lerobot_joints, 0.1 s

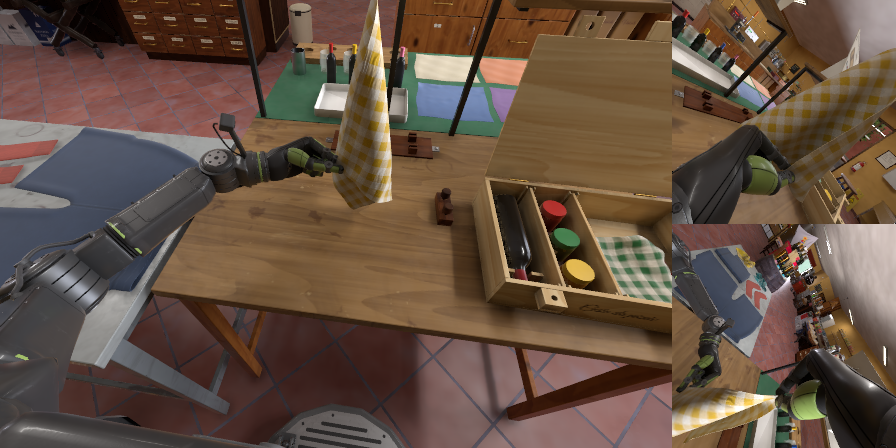R joints 111 16 -68 66 98 -70 -29, 570 27 445, 43 8 -90, 18 97 18, 0, tips 12 40 125, 17 51 125, 6 45 63, -10 43 56, -22 41 51. L joints 47 41 -50 83 139 -40 7, 540 70 174, -28 -96 -7, -96 28 0, 0, tips 15 -39 125, 17 -52 126, 7 -44 64, -10 -41 57, -22 -41 52. Torso joints 368. Base. Head 8 50. Camera 100 12 533, 63 9 -77, 14 -99 0
{"right_j1.pos": 111.5, "right_j2.pos": 16.1, "right_j3.pos": -68.3, "right_j4.pos": 66.1, "right_j5.pos": 98.0, "right_j6.pos": -70.2, "right_j7.pos": -28.7, "right_grip.pos": 0, "right_thumb_x.pos": 11.9, "right_thumb_y.pos": 40.0, "right_thumb_z.pos": 124.9, "right_index_x.pos": 16.9, "right_index_y.pos": 50.8, "right_index_z.pos": 125.4, "right_middle_x.pos": 6.5, "right_middle_y.pos": 45.1, "right_middle_z.pos": 62.6, "right_ring_x.pos": -9.7, "right_ring_y.pos": 42.8, "right_ring_z.pos": 56.0, "right_little_x.pos": -21.8, "right_little_y.pos": 41.4, "right_little_z.pos": 51.2, "left_j1.pos": 46.9, "left_j2.pos": 41.2, "left_j3.pos": -50.0, "left_j4.pos": 83.4, "left_j5.pos": 139.0, "left_j6.pos": -40.1, "left_j7.pos": 7.2, "left_grip.pos": 0, "left_thumb_x.pos": 14.9, "left_thumb_y.pos": -39.2, "left_thumb_z.pos": 125.5, "left_index_x.pos": 16.5, "left_index_y.pos": -51.6, "left_index_z.pos": 125.6, "left_middle_x.pos": 6.6, "left_middle_y.pos": -44.0, "left_middle_z.pos": 63.8, "left_ring_x.pos": -9.9, "left_ring_y.pos": -41.5, "left_ring_z.pos": 56.9, "left_little_x.pos": -21.7, "left_little_y.pos": -41.2, "left_little_z.pos": 51.8, "t1.pos": 368.5, "forward.pos": 0.0, "left.pos": 0.0, "turn_left.pos": 0.0, "pan.pos": 8.1, "tilt.pos": 50.0}

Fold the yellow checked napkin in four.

{"right_j1.pos": 111.8, "right_j2.pos": 16.5, "right_j3.pos": -69.0, "right_j4.pos": 67.1, "right_j5.pos": 96.7, "right_j6.pos": -69.9, "right_j7.pos": -25.4, "right_grip.pos": 0, "right_thumb_x.pos": 17.0, "right_thumb_y.pos": 58.7, "right_thumb_z.pos": 118.0, "right_index_x.pos": 20.1, "right_index_y.pos": 33.5, "right_index_z.pos": 118.0, "right_middle_x.pos": 6.5, "right_middle_y.pos": 44.3, "right_middle_z.pos": 62.7, "right_ring_x.pos": -9.8, "right_ring_y.pos": 43.0, "right_ring_z.pos": 55.8, "right_little_x.pos": -21.5, "right_little_y.pos": 41.4, "right_little_z.pos": 51.2, "left_j1.pos": 47.8, "left_j2.pos": 42.7, "left_j3.pos": -50.4, "left_j4.pos": 84.0, "left_j5.pos": 138.0, "left_j6.pos": -40.0, "left_j7.pos": 8.4, "left_grip.pos": 0, "left_thumb_x.pos": 16.9, "left_thumb_y.pos": -59.9, "left_thumb_z.pos": 117.8, "left_index_x.pos": 20.6, "left_index_y.pos": -32.7, "left_index_z.pos": 117.6, "left_middle_x.pos": 6.6, "left_middle_y.pos": -44.7, "left_middle_z.pos": 62.6, "left_ring_x.pos": -9.9, "left_ring_y.pos": -42.5, "left_ring_z.pos": 55.9, "left_little_x.pos": -21.6, "left_little_y.pos": -42.0, "left_little_z.pos": 51.3, "t1.pos": 368.5, "forward.pos": 0.0, "left.pos": 0.0, "turn_left.pos": 0.0, "pan.pos": 8.1, "tilt.pos": 50.0}
